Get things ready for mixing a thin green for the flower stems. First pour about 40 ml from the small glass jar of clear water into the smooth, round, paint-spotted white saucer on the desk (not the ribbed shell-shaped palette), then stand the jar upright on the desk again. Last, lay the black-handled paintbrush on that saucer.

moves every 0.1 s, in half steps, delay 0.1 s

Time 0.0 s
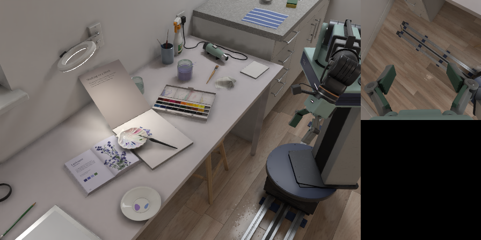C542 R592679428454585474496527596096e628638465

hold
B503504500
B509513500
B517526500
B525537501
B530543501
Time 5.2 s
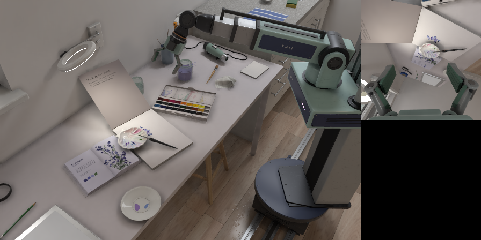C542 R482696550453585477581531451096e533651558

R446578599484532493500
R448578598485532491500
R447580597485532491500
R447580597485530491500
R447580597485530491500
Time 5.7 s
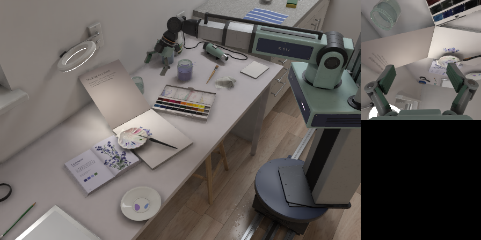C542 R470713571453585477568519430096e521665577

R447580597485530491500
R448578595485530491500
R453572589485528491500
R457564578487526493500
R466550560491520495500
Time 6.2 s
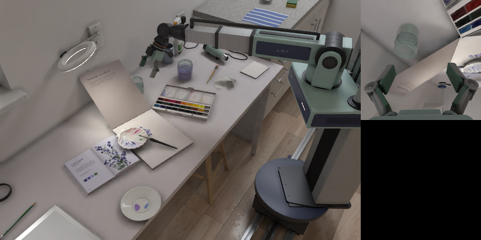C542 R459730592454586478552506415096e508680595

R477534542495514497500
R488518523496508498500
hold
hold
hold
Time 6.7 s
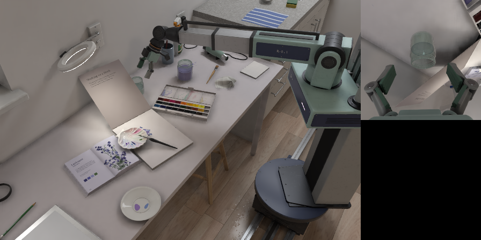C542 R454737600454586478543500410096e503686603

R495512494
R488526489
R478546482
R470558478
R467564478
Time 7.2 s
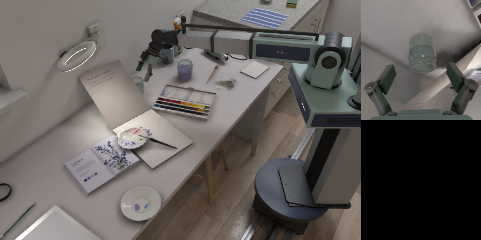C542 R452742599454586478543500410096e501689602

R467562481
R474550487
R480538491
R485528494
R488520494
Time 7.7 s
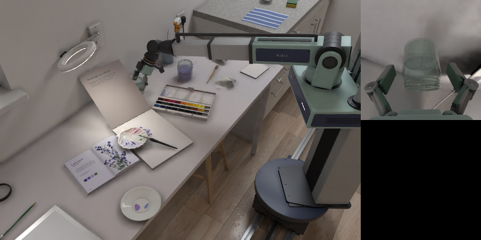C542 R446754595454586478543500410096e495700599

R493514495
hold
hold
R500500500500500500460
R498500501500500500460
R498502501500500500460
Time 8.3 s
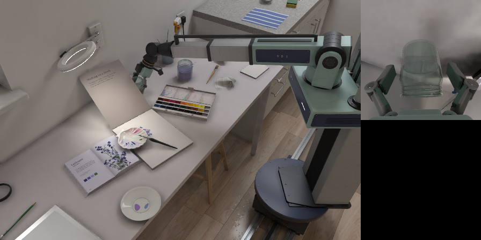C542 R445756594454586478543500410096e494702598

hold
R500502500500500500467
hold
hold
hold
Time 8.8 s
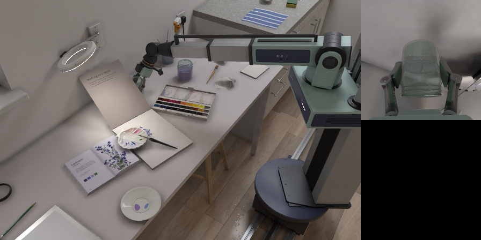C542 R444756595454586478543500410068e494702598

hold
hold
R510494510
R525484521
R547468536500502500500
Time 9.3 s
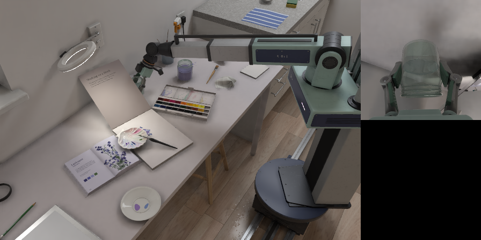C542 R445756595454586478543500410068e494702598

R565454545500504500500
R581440543500508500500
R590432533500512500500
R600424510502518499500
R601422485502522499500
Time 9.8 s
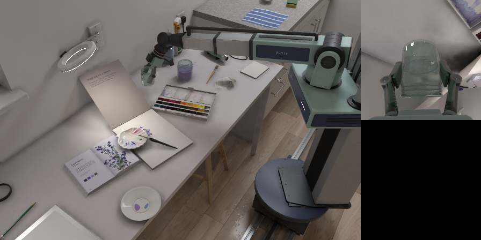C542 R461745603453586480538500408068e508694604

R593426456500524500500
R579438432500524500500
R555452402500524500500
R536468382500522500500
R516482369500520500500
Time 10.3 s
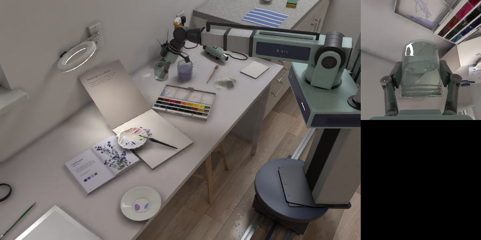C542 R478731591450586489521500402068e528681590

R504492364500518500500
R494498361500516500500
R490502359498514501500
R487504362498514501500
R487504362498514501500
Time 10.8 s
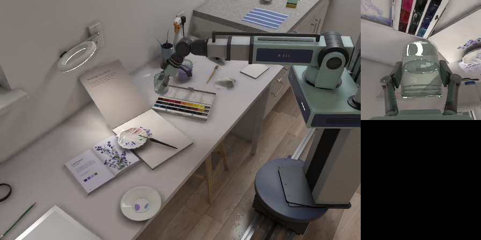C542 R478730561449586496508500400068e531679561

R487504362500514500500
R488504361500514500500
R487504362500514500500
R487504362498514501500
R487504362498514501500
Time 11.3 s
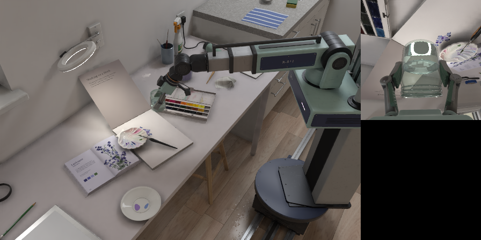C542 R475731534449586501498500400068e529680534

R487506362498512501500
R487506362500512500500
R487506362499514498500
R488504361499514498500
R487504362500514500500
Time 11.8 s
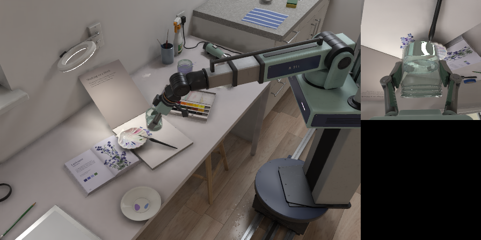C542 R472733502449586507487500401068e526682506

R488504361500514500500
R487506362500514500500
R489506362497514497500
R492508363498514494500
R495510363495514491500
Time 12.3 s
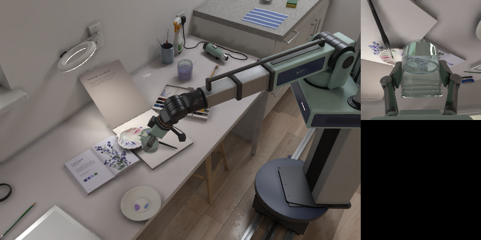C542 R469734472451586512476500403068e521683478

R497512362496514488500
R502516362493514482500
R507520361491514476500
R514524363488514469500
R518526365486514463500
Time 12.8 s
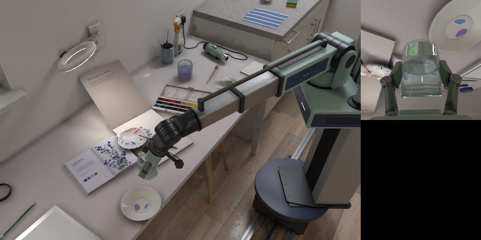C542 R469738445461591514466500406068e513684450

R519524380486512463500
R519522395485510466500
R516518421487508474500
R511512443489506480500
R506506469
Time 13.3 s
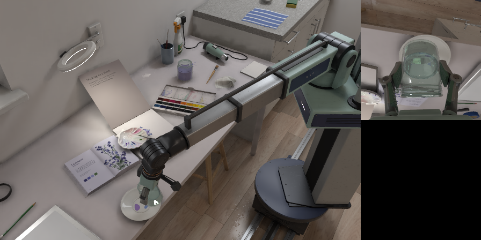C542 R474743419487599506458500409068e502685430

hold
hold
hold
R500498500
hold
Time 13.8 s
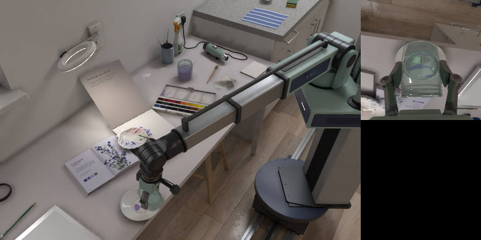C542 R474744416491599504457500410068e500685428

R500498500497500497500
R498500501495500491500
R494502502492500483500
R493504503487500474500
R493504503484500467500
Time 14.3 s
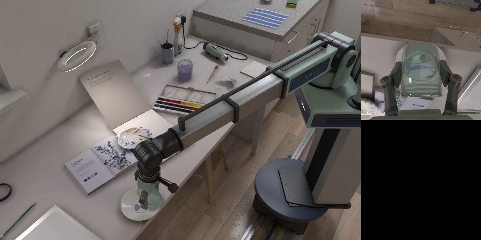C542 R474744416497600501457500410068e497685429

R494506502483500463500
R495504504483500463500
R498504501483500463500
R498504501483500463500
R500504500480500462500
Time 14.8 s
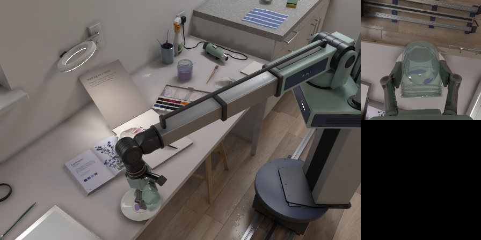C542 R473746417524597489457500410068e482688435

R500504500480500462500
R500504500481500464500
R500504500484500467500
R500504500487500472500
R500502500491500479500
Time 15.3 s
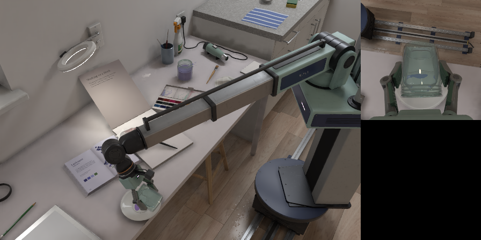C542 R473747416548585477457500410068e469695441

R500502500494500487500
R500500500497500493500
R500500500496500495500
R500500500497500497500
R498500501499500496500
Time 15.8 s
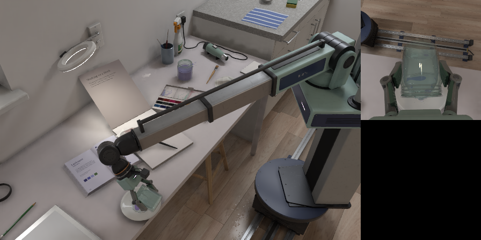C542 R473748416555579473457500410068e464699442

R498500501499500496500
R498498501499500496500
R500498500497500497500
R500498500497500497500
R500500500497500497500
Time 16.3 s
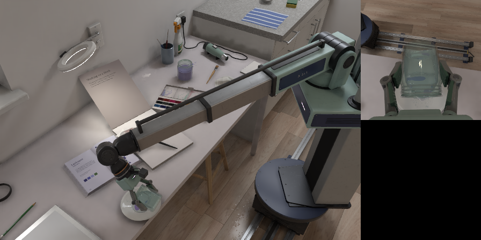C542 R473748416557577472457500410068e462700443

R500500500499500496500
R500500500499500496500
R500500500497500497500
R500500503497500497500
R500500503497500497500
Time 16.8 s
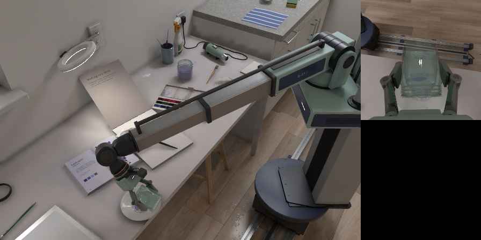C542 R473748416559575471457500410068e461702443

R500500500499500496500
hold
R500498500501500502500
R500494500506500513500
R502492499512500524500
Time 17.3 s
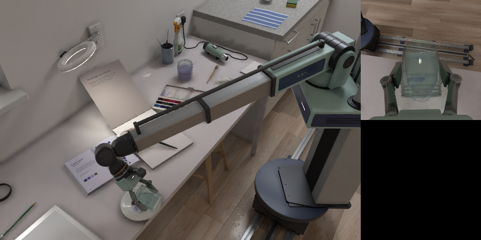C542 R472748417560575471457500410068e460702444

R502490499518500535500
R500490500518500539500
R498490501518500539500
R500490500517500537500
R498492501517500537500
